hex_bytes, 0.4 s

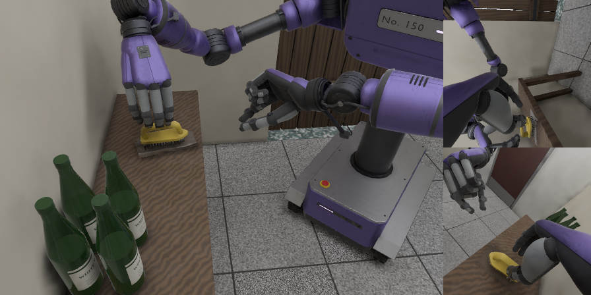R -192 621 882, 0 100 0, 33 0 -94, 50, tips 26 44 218, 36 120 220, 7 120 219, -22 121 213, -48 124 191. L 78 637 866, -83 56 -6, 8 2 -100, 11, tips 26 -55 218, 36 -106 219, 3 -77 131, -17 -70 116, -37 -68 105. Camera 748, 0 66 75, 100 0 0

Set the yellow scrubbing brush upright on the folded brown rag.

95685A50F800800800B3D800800800800800800800800800800800800800800800800800800800800800ED6800800800800800800800800800800800800800800800
